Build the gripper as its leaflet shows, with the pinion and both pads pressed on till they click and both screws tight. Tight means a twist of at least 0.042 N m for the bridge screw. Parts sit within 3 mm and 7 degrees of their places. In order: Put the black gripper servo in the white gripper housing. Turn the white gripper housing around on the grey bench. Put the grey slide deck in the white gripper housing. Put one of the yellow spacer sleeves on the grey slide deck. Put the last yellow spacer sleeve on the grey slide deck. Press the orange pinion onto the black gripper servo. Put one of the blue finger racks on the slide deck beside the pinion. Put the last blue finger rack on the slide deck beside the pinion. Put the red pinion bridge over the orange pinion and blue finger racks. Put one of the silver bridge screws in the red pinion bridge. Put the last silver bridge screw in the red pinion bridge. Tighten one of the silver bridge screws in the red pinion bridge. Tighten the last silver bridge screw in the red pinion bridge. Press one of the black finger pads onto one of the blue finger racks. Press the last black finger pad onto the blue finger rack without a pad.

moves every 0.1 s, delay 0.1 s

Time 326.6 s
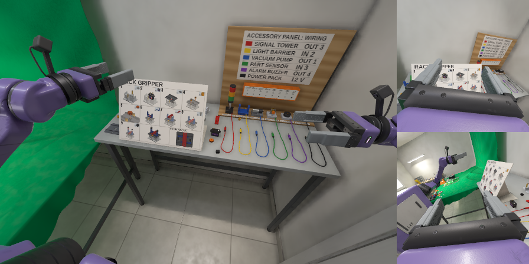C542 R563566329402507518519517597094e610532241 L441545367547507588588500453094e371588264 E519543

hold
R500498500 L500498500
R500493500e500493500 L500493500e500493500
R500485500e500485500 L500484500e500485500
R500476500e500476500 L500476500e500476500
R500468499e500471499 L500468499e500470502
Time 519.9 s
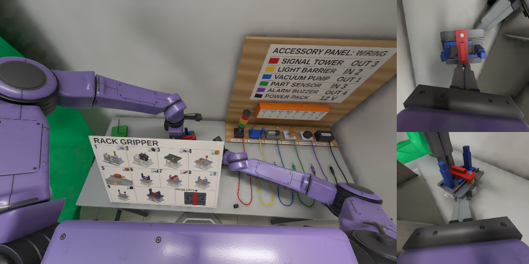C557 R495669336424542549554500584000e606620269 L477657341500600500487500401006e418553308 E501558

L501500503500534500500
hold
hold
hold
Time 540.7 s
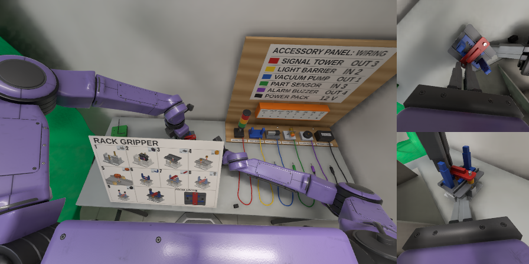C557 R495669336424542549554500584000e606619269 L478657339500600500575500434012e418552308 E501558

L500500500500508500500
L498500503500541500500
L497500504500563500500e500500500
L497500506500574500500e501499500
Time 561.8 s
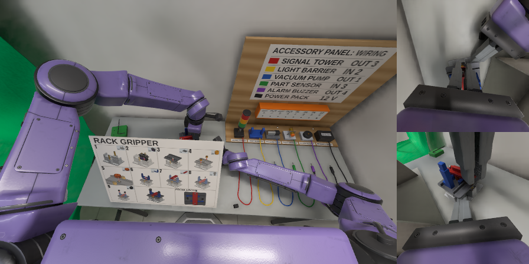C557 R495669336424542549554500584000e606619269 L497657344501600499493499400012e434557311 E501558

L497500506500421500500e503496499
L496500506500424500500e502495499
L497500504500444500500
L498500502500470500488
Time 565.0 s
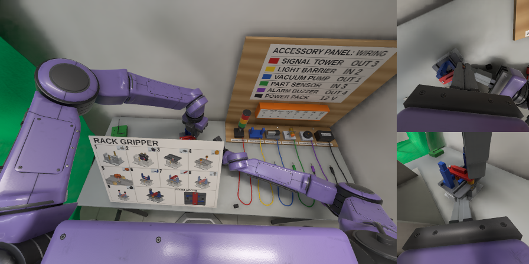C557 R495669336424542549554500584000e606619269 L496657346500600499583499445006e435556311 E501558

L503501495500574500500e500500500
L502501495500577499500e499500500
L501501494500579499500e498500500
L500501494500579499500e497500500
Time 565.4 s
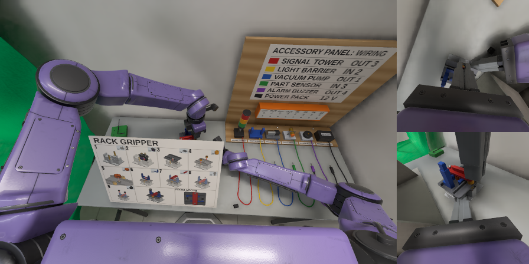C557 R495669336424542549554500584000e606620269 L497657345500600500528500404006e435556311 E501558

L499501494500576500500
L499501496500556500500
L499501498500530500514
L500501501499491500506
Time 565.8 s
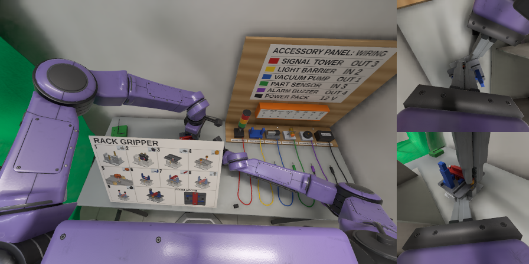C557 R495669336424542549554500584000e606619269 L497657343500600500452500412006e434556311 E501558

L501500503499459500500
L501500506500437500500
L501500507500426500500
L500500507500422500500e504499500
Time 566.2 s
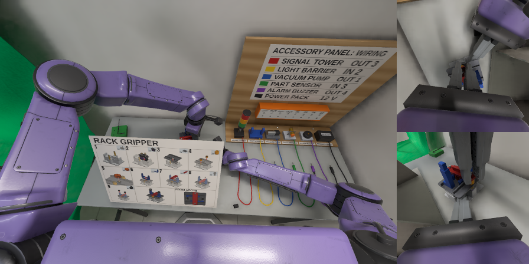C557 R495669336424542549554500584000e606619269 L497657344500600500483500401012e434557311 E501558

L498500507500421500500e504498500
L497500506500421500500e503496499
L496500505500425500500
L497500504500444500500
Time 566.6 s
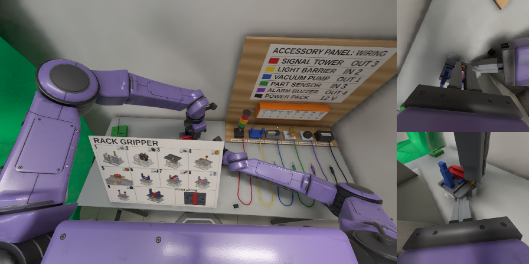C557 R495669336424542549554500584000e606619269 L496657345500600500553499415012e435556311 E501558

L498500503500470500488
L500500500500508500500
L502500498500541500500
L503500497500563500500
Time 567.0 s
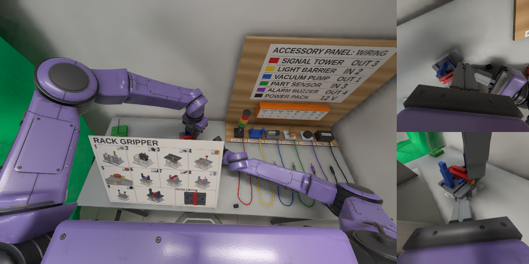C557 R495668336424542549554500584000e606619269 L496657346501600500581499441006e435556311 E501558

L503500496500574500500
L502500495500578500500
L501500494500579500500e499499500
L500500494500579500500e498499500
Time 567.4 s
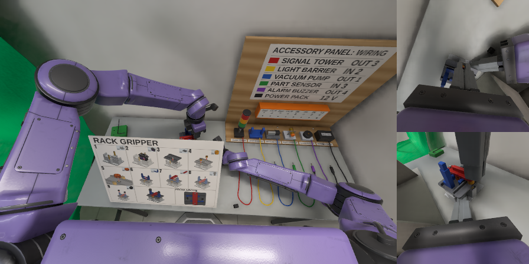C557 R495668336424542549554500584000e606619269 L497657345500600500518500402006e434556311 E501558

L499500494500575500500e498499500
L499500496500556500500e498500500
L499500498499530500514e500500500
L500500501499492500506
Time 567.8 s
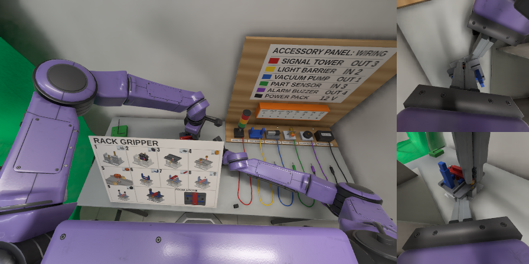C557 R495669336424542549554500584000e606619269 L497657343500600500448500415007e434556311 E501558

L501501503499459500500
L501501505500437500500
L501501506500426500500
L500500507500422500500e504498500
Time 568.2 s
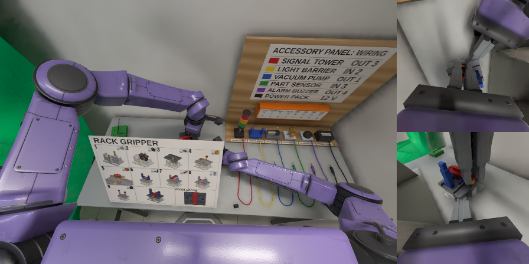C557 R495668336424542549554500584000e606619269 L497657343500600499473499404012e434556311 E501558

L498500507500421500500
L497500506500421500500
L496500505500425500500
L497500504500444500500
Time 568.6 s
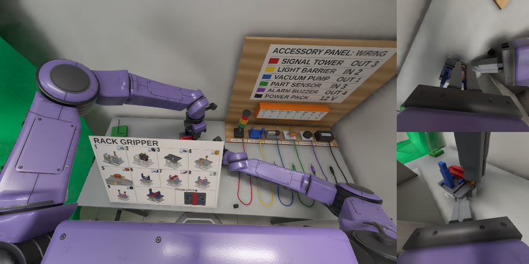C557 R495669336424542549554500584000e606620269 L496657345501600500561499421012e435556311 E501558

L498500503500470500488
L501500500500508500500
L502500498500541500500
L503500497500563500500
